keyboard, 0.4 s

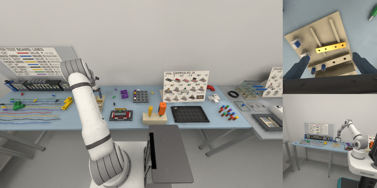R -436 652 605, -4 99 -15, 98 0 -22, 107. Base. Head -90 46. Camera 738, 0 72 70, 100 0 0

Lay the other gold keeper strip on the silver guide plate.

> d1 f41 w1 k7 q3 j1
